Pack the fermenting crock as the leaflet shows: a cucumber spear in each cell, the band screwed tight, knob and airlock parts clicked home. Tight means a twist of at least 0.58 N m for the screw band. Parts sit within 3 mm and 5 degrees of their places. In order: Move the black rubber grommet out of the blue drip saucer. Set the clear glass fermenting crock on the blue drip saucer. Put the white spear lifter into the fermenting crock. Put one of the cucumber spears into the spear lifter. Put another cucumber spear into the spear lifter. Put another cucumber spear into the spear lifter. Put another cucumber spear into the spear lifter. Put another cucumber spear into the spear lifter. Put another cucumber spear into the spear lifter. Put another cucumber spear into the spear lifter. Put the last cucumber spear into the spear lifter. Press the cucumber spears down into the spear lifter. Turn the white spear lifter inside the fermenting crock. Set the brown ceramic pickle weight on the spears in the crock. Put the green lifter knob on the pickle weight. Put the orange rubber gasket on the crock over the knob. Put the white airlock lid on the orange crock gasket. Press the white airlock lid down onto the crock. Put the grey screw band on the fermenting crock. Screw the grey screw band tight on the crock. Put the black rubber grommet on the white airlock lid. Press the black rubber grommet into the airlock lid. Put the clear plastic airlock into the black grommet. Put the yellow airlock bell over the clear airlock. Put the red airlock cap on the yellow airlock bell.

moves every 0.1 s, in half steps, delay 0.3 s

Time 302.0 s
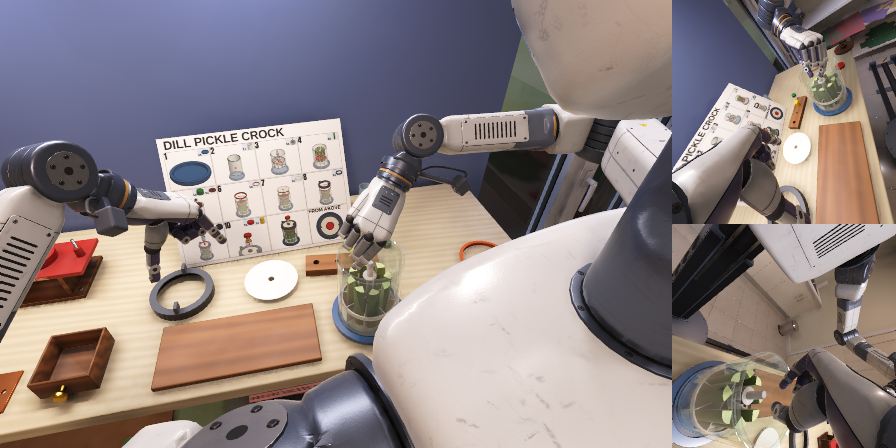C539 R507614365457590507476496403010t515529624i515564625m506543574r490540566l479539560e611570390 L438603356500600500430500428072t516512623i515395624m506456574r490460566l479461560e406588268

R498504500501496502500
hold
hold
hold
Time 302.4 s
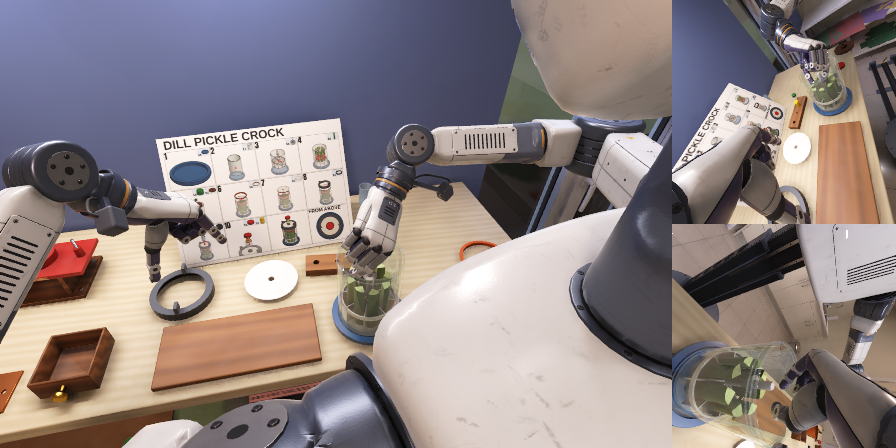C539 R505618365444583501500501400010t515529624i515564625m506543574r490540566l479539560e609575390 L438603356500600500430500428072t516512623i515395624m506456574r490460566l479461560e406588268

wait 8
R500506500t500504500i500496500
R500514500
R500518500i500496500
R500518502t500503500i500496500
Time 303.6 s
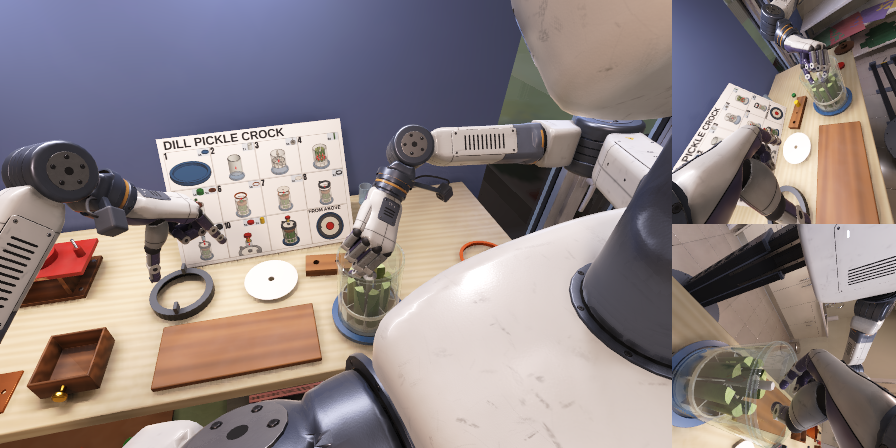C539 R505618365444583501500502400010t515529624i515564625m506543574r490540566l479539560e609575390 L438603356500600500430500428072t516512623i515395624m506456574r490460566l479461560e406588268

R500520500t500503500i500496500
R500520500t500503500i501496500
R500516500t500503500i501496500
R500512500t500503500i501496500
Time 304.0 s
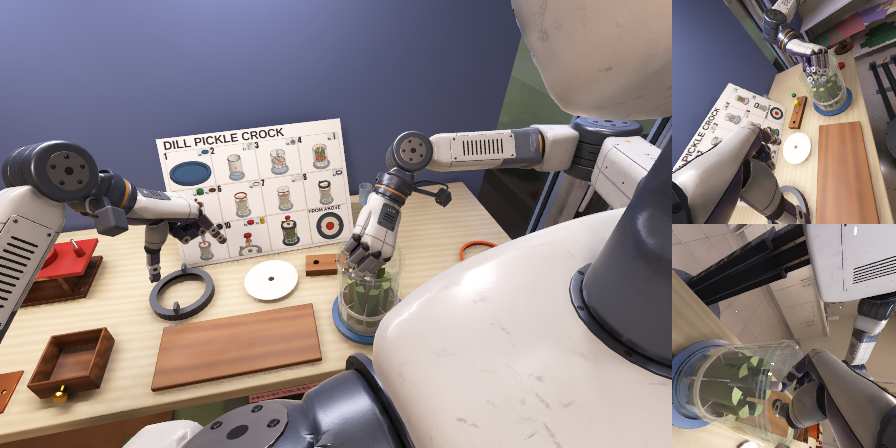C539 R505622365444583501500502400003t515534624i516559625m506543574r490540566l479539560e609577390 L438603356500600500430500428072t516512623i515395624m506456574r490460566l479461560e406588268

R500510500t500503500i500496500
Rt500504500i500496500
R504502499501500502500
R507502498502500507500t500504500i500501500
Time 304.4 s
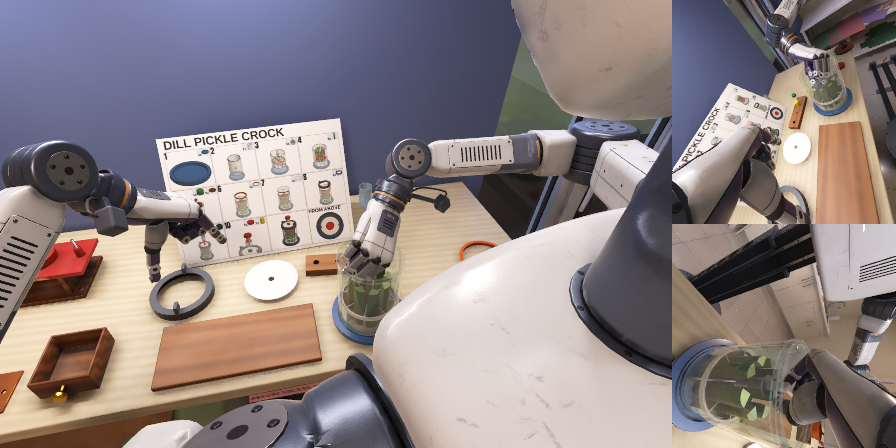C539 R505625365444583501500501400000t515537624i517554625m506543574r490540566l479539560e609579389 L438603356500600500430500428072t516512623i515395624m506456574r490460566l479461560e406588268

R509502498502498507500t500501499i501497499
R508502500501496506500t500506498i501492498m500500499r500500499l500500498
R503500503499486504500t501507498i502490497m500500497r500500497l501500497
R499500504500476502500t501508498e478498505
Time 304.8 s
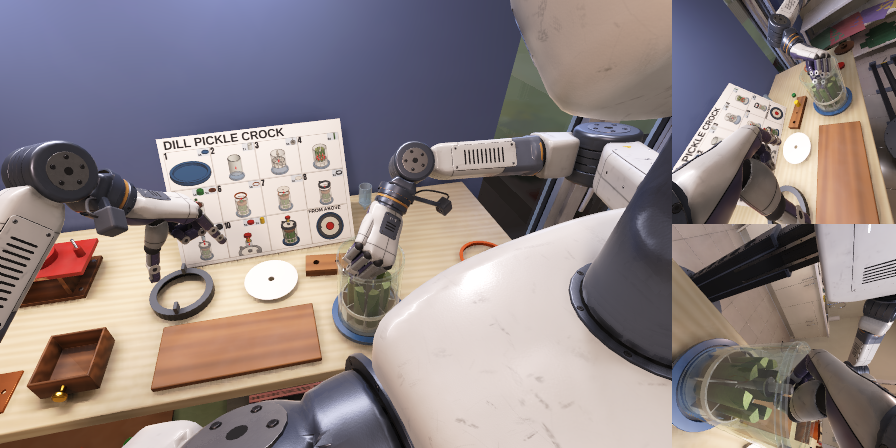C539 R505625364442581502500502400000t515540625i516553626m506543574r490540566l479539560e610579389 L438603356500600501430500428072t516512623i515395624m506456574r490460566l479461560e406588268

R497502503500480498500i501491497m500500497r500500497l501501497
R496502501t501508497m500500497r500500497
R494500499499498494500i501491497m500500497l500500498
R491500502498500491500t501507498i501493498m500500497r500500497l500500498
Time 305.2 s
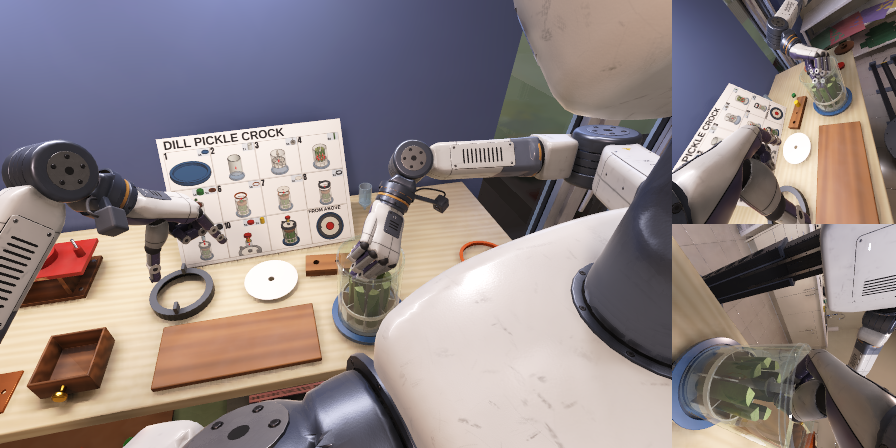C539 R506625365440580496511503401000t515540624i517551626m506544571r490540563l479539557e610580389 L438603356500600500430500428072t516512623i515395624m506456574r490460566l479461560e406588268

R492500506496500493500t501506498i501495498m500500497r500501498l500500498
R496500507495500497500m500501498
R498500508494498499500t500505499i500499499m500500501r500501501l500500501
R501500506494496499500t501508498i501494498
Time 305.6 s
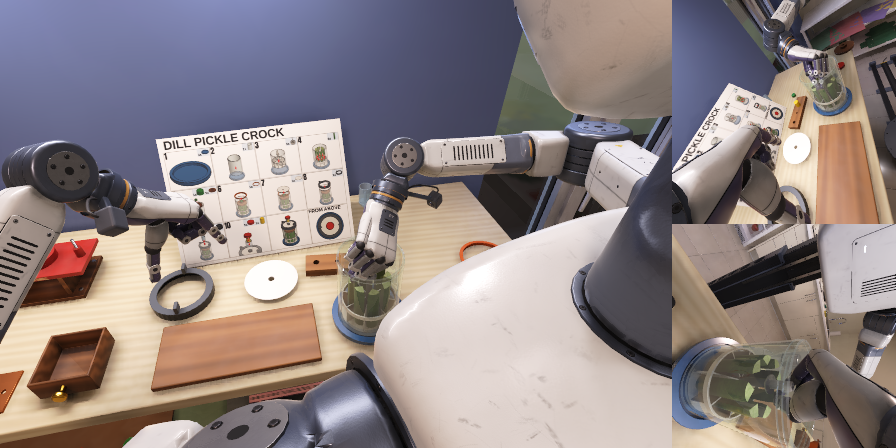C539 R505625365443582494513501401000t515539624i517550625m506544568r490540560l479540554e606579390 L438603356500600500430500428072t516512623i515395624m506456574r490460566l479461560e406588268

R501500506496490499500t501509498m500500501l500500501
R501500506498484500500r500501500
R499500504500482500500t501510497i501493497m500500499r500501499l500501499
R499502504500482500500t501511497i501491497m500500498r499501498
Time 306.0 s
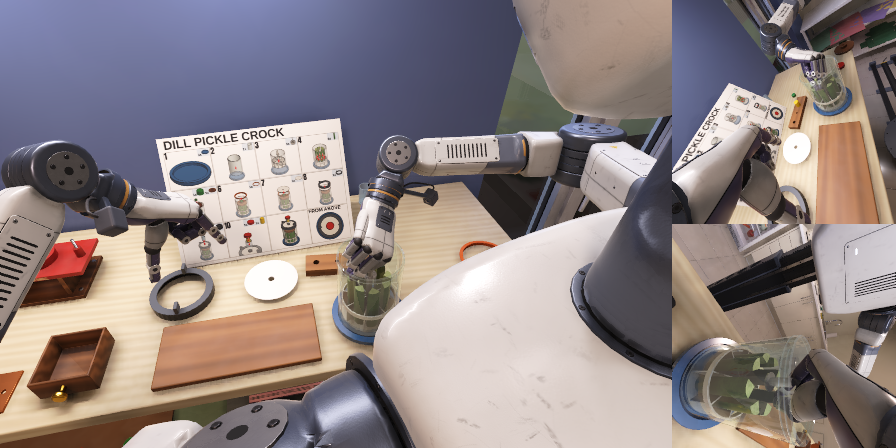C539 R505625366445583489515497401000t515539625i517549625m506544568r490541560l478540555e605580390 L438603356500600500430500428072t516512623i515395624m506456574r490460566l479461560e406588268

R501502504502488500500t501512496i502490496m500500497r499501498l500501498
R502502500t502513496i502489496r500501497l500501498
R503502497506498501500t502514496i502487495m500501498
R502502492508500502500t502514495m500501498l500500498
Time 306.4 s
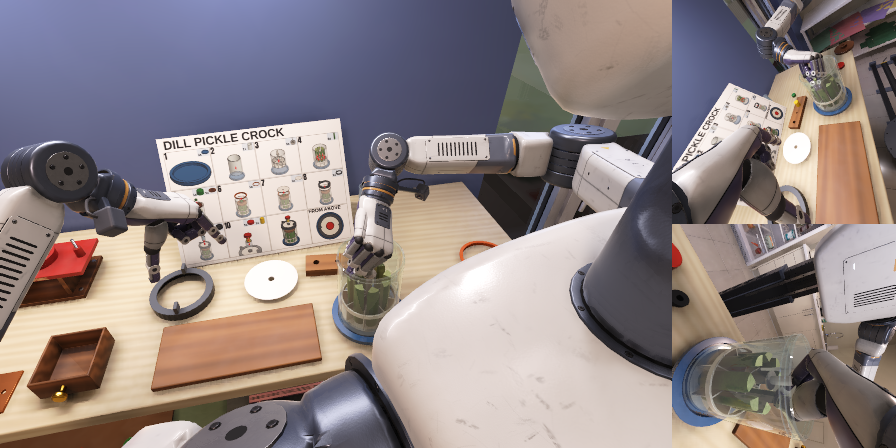C539 R504625366446583483526497403000t514540625i517549625m506544566r490542559l478541554e601580390 L438603356500600501430500428072t516512623i515395624m506456574r490460566l479461560e406588268

R502502490510500500500
R500500492508500500500
R500500492508498500500r499500499
R499500494506496499500t501504499i500498500m500499503r500499502l501499503
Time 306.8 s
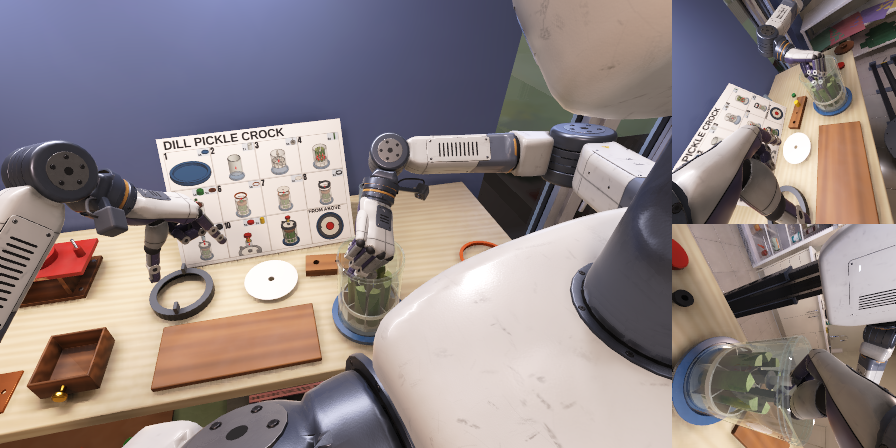C539 R505625365446583486527501404000t514541625i517550625m506545563r490543557l478542551e601580390 L438603356500600501430500428072t516512623i515395624m506456574r490460566l479461560e406588268

R499500496504486501500m500499506r500498505l501499505
R496500499500478500500m500499507r500498506l501499505
R497500503498482500500t501506498i500497499m500500506r500499505l501499504
Rt501508497i501495498m500500502r500500502e489496502
